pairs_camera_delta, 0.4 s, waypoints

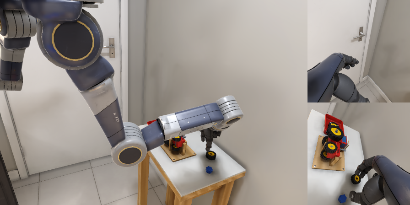R 204 157 767, -1 90 45, 7 -44 89, 40, tips 15 19 124, 24 74 125, 6 74 126, -10 40 66, -22 39 60. L -426 -308 951, 60 66 44, 13 47 -87, 96, tips 15 12 123, 21 -106 124, 4 -106 125, -13 -107 122, -28 -104 102. Base. Camera 579, 5 -91 -42

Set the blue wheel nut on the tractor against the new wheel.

R: position x=+17 y=+62 z=+4 rotation rx=-1.5 ry=+4.7 rz=+4.5 grip=+1 thumb thumb_x=+0 thumb_y=-1 thumb_z=+0 index index_x=+0 index_y=+0 index_z=+1 middle middle_x=+0 middle_y=+0 middle_z=+0 ring ring_x=+0 ring_y=+0 ring_z=+0 little little_x=+1 little_y=+0 little_z=+0 | L: position x=+1 y=+0 z=+0 rotation rx=+0.0 ry=+0.0 rz=+0.1 | base forward=+0 left=+0 turn_left=+0.0
